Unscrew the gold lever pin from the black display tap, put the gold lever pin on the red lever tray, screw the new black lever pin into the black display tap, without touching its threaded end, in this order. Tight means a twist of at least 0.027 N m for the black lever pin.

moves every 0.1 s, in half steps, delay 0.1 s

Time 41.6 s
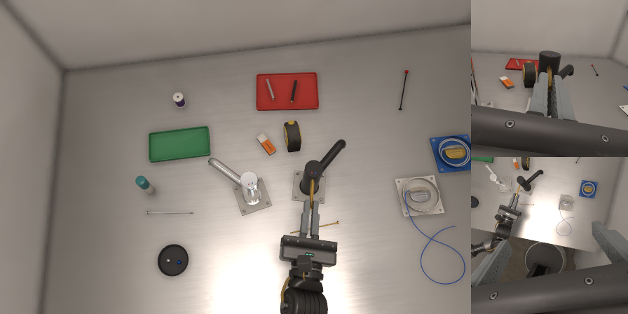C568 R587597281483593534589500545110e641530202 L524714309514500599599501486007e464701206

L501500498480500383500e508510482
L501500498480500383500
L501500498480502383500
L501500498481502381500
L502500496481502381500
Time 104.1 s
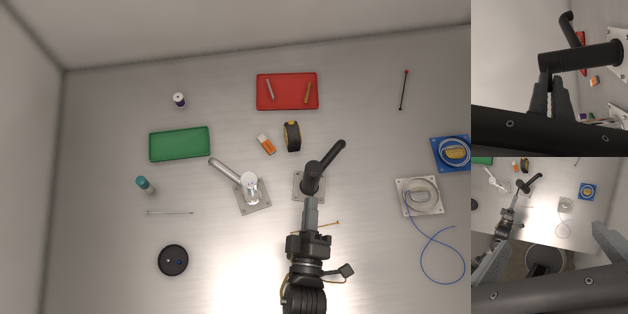C568 R587597285483593534589500545110e641530206 L524714311514500599454588507007e481711188

L498500499518500616500
L498500499519500614500
L498500499518500616500
L498500499517498614500e477488523
L498502499518498616500
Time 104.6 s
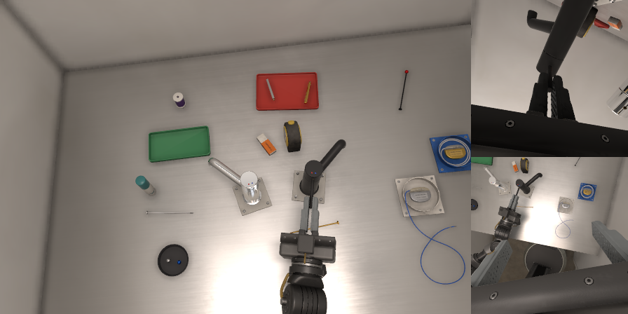C568 R587597285483593534589500545110e641530206 L524714311514500599401509514007e475709193

L498502499519498614500
L498500499518498616500
L498500499517498614500
L498500499518498616500
L496500498519498614500e484488523
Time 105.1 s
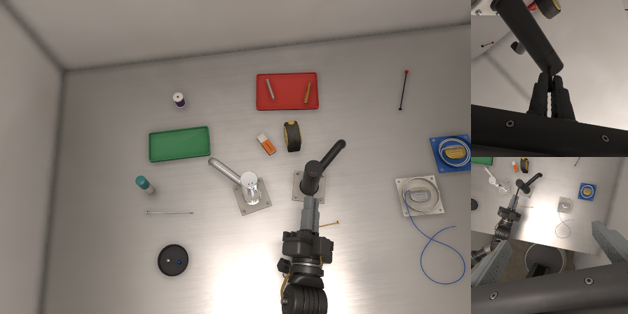C568 R587597285483593534589500545110e641530206 L524714311514500599439422509007e470706199

L496500498519498614500
L496500498519498614500
L496500498519498614500
L496500498521498615500
L498500499520498617500
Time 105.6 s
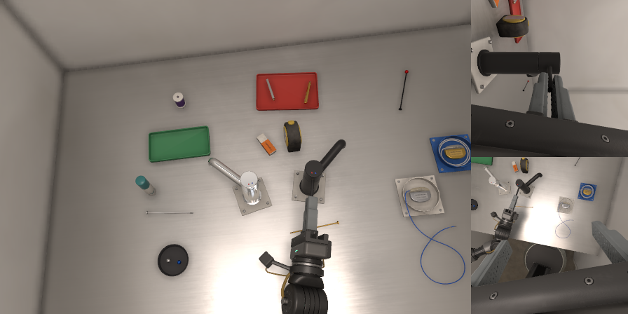C568 R587597285483593534589500545110e641530206 L524714311514500599532405496007e466703204

L498498499519498614500e490488524
L498498499519500614500
L498498499519500614500
L498498499520500613500
L498498499517500603500
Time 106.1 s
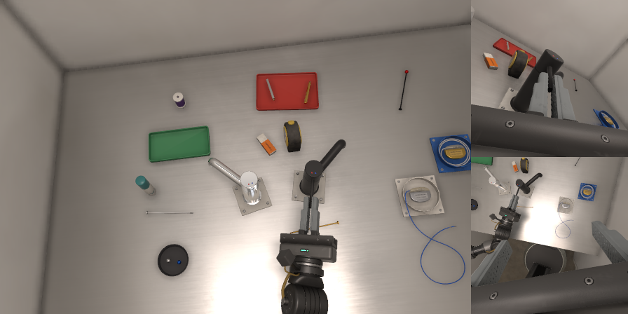C568 R587597285483593534589500545110e641530206 L524714311514500599596475487007e464700209

L498498499517500594500e491486527
L498498499512498568500e490484533
L498498499507500535500
hold
hold
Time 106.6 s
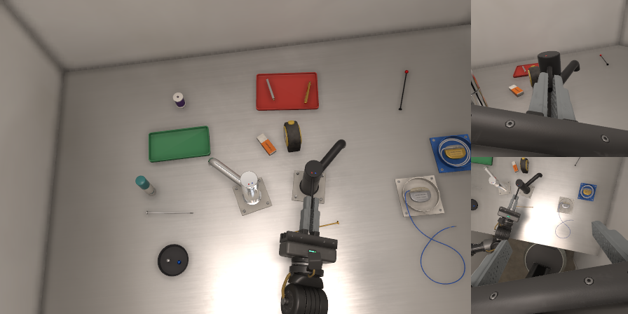C568 R587597285483593534589500545110e641530206 L524714311514500599593533487007e462697215

L498498499501500498510
L498498499501500498509
hold
hold
L503500499498500488500
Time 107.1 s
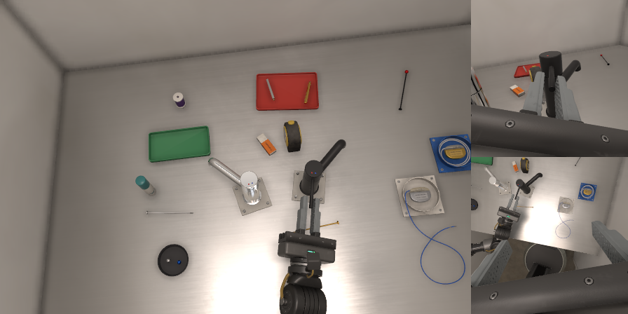C568 R587597285483593534589500545110e641530206 L523714311514500599594533487016e462697215

L503500499492500451500
L502500501485500413500
L500498500481500390500
L500500500481500386500e504508484
L500500500482500384500
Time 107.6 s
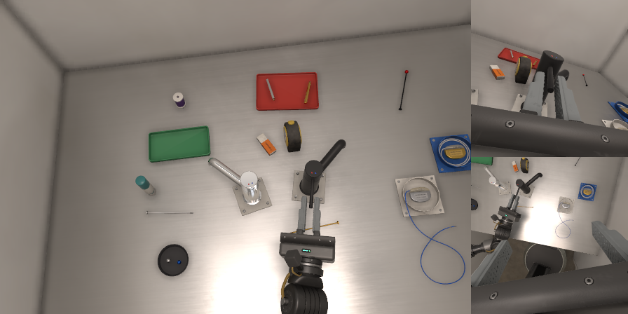C568 R587597285483593534589500545110e641530206 L523714311513500599596474487016e463699212

L500500500481500386500
L501500498481500386500
L501500498482502384500e508508482
L501500498482502384500
L500500500481500386500
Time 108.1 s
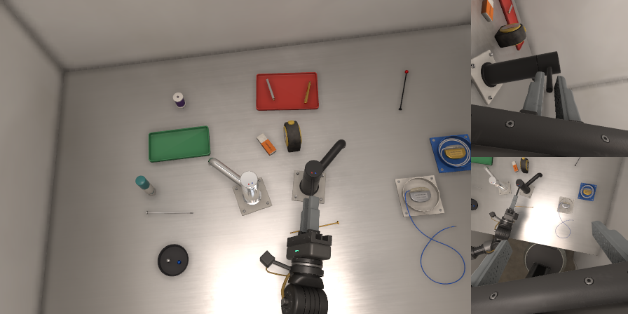C568 R587597285483593534589500545110e641530206 L524714311514500599531405495016e465701208

L500500500481500386500
L500500500481500386500e510510482
L500500500482500384500
L500500500482500384500
L500500500481502386500
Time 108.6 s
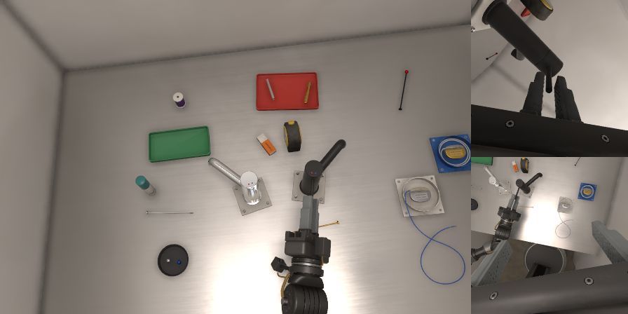C568 R587597285483593534589500545110e641530206 L524714311513500599438422508016e467704203

L500498500481502386500e510508481
L501500498481500386500
L501500498481500386500
L500500500482500384500e515510480
L500498500482500384500
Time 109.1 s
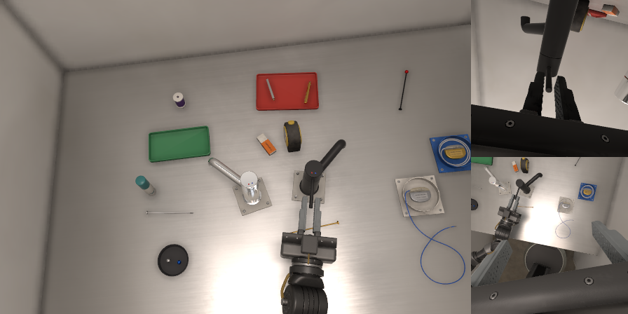C568 R587597285483593534589500545110e641530206 L524714311513500599401510513016e472707197

L500500500482502384500
L500500500482502384500
L500500500482500384500e519510480
L501500498481500386500
L500500500481500386500
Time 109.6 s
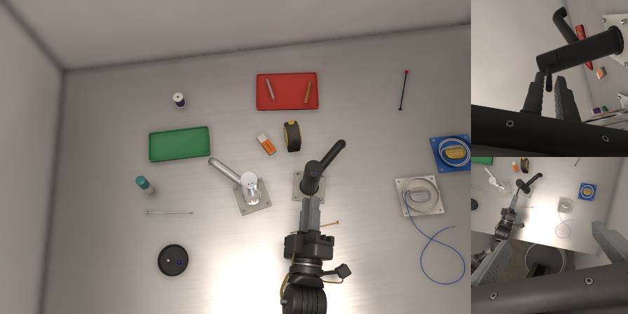C568 R587597285483593534589500545110e641530206 L524714311514500599455589506016e476709192

L500500500481500386500
L500500500482500384500
L500500500482500384500e525508482
L501500498482502384500
L500500500484502389500
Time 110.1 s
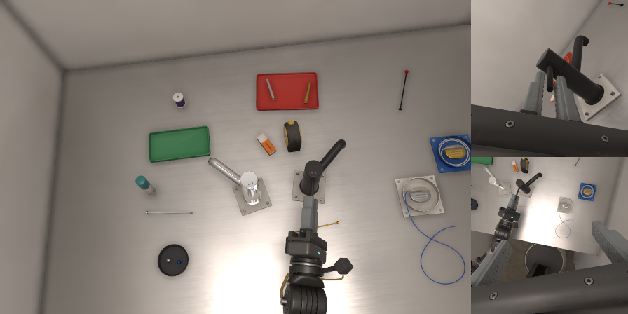C568 R587597285483593534589500545110e641530206 L524714311513500599549587493016e483712187

L500500500485500402500
L500500500486500416500e522504490
L503500499488500430500e544508479
L500498500494500454500e548510479
hold
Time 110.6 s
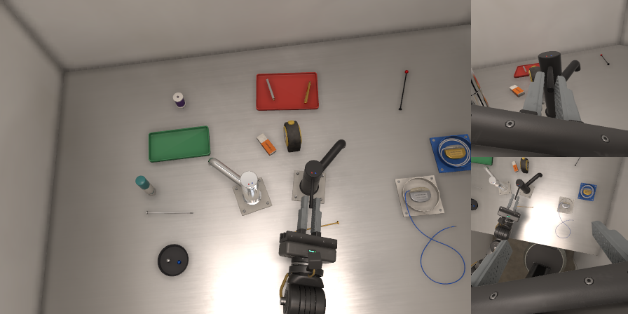C568 R587597285483593534589500545110e641530206 L524714311514500599595529487016e490713184

hold
L500500500499500502484
hold
L500500500500500500500
hold
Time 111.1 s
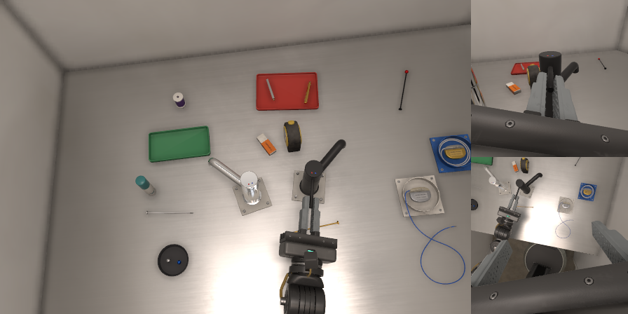C568 R587597285483593534589500545110e641530206 L524714311514500599596525487007e494714182

hold
hold
L498500499501500507500
L498500499507500544500
L498500499514500584500
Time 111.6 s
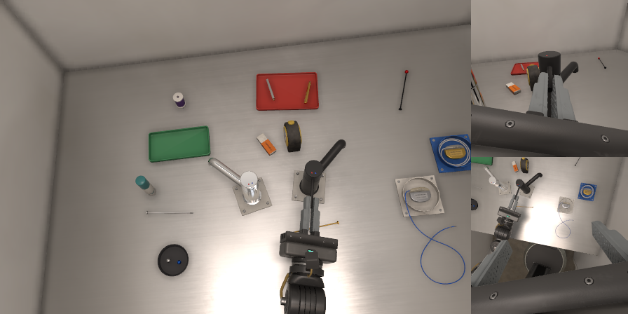C568 R587597285483593534589500545110e641530206 L524714311514500599595529487007e494714182

L498500499517500607500
L498500499519500614500
L498500499519500614500e464492519
L500500500518498616500
L498500499519500614500
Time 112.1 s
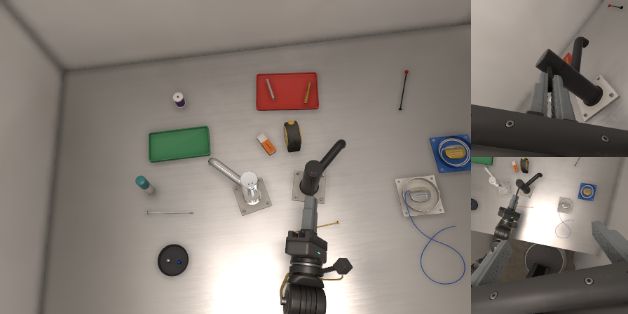C568 R587597285483593534589500545110e641530206 L524714311514500599534594495007e487713185

L498500499518500616500
L498500499518500616500e469488522
L500500500519498614500
L498500499519498614500
L498500499519500614500e473490523
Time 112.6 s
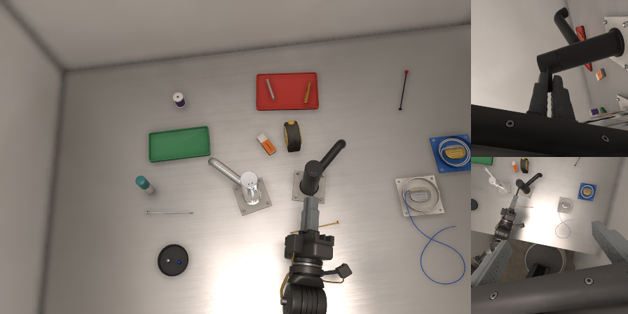C568 R587597285483593534589500545110e641530206 L524714311514500599440580509007e480711189

L498500499517500614500
L498500499518498616500
L498500499519498614500
L498500499518498616500e476488525
L498500499518498616500
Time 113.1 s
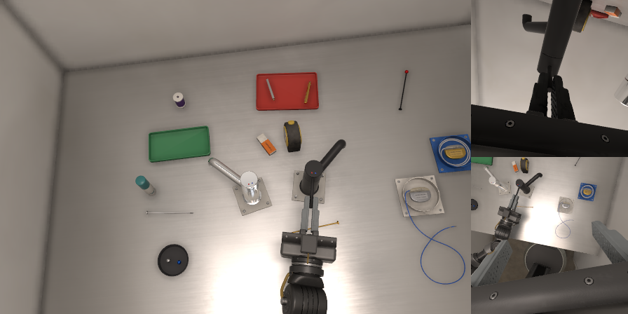C568 R587597285483593534589500545110e641530206 L524714311514500599401493514007e474708194

L498500499519498614500
L498500499519498614500
L498500499518498616500
L498500499518498616500
L497500501518498616500e485488524
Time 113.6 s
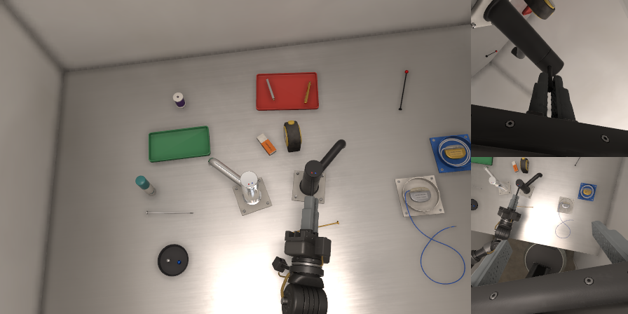C568 R587597285483593534589500545110e641530206 L524714311514500599452413507007e469705200

L497500501519498614500
L497500501519498614500
L497500501519498614500
L497500501521498615500
L497500501519500614500e488488523
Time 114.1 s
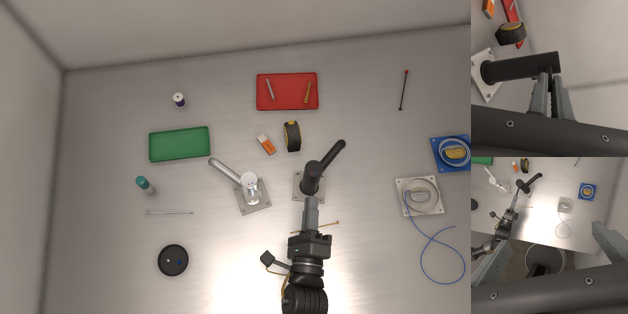C568 R587597285483593534589500545110e641530206 L524714311514500599546412494007e466703205

L498498499519500614500
L498498499519500614500
L498500499520500613500
L498500499519500610500
L498500499517498603500e491486531
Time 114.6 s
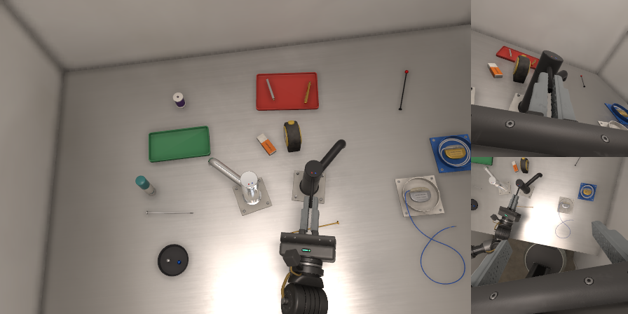C568 R587597285483593534589500545110e641530206 L524714311514500599598490486007e464700210

L498500499513498577500e491482535
L497500501506500537500
hold
L497500501
hold
